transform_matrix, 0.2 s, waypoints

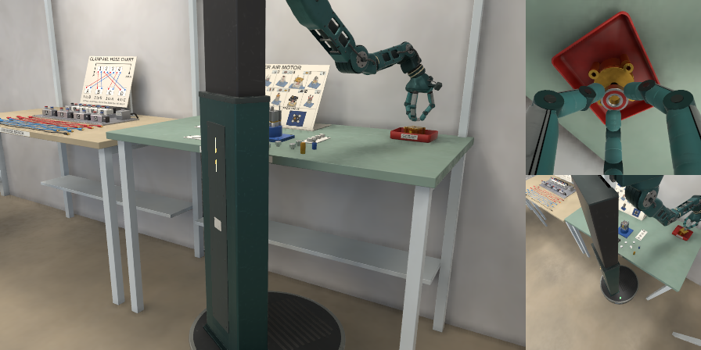R 658 4 935, 0 0 -100, -81 59 0, 27, tips 0 -20 152, 19 11 152, -20 11 152. Base. Camera -704 -1139 1166, 50 83 -26, 86 -51 0
matrix: -0.586 -0.811 0.001 0.658 -0.811 0.586 0.005 0.004 -0.004 0.002 -1.000 0.935; gripper: 0.027; thumb: 0.000 -0.020 0.152; index: 0.019 0.011 0.152; middle: -0.020 0.011 0.152
base: 0.000 0.000 0.000

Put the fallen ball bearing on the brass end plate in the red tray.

matrix: -0.586 -0.811 0.002 0.658 -0.811 0.586 0.004 0.005 -0.004 0.001 -1.000 0.916; gripper: 0.012; thumb: 0.001 -0.012 0.149; index: 0.008 0.003 0.146; middle: -0.009 0.009 0.148
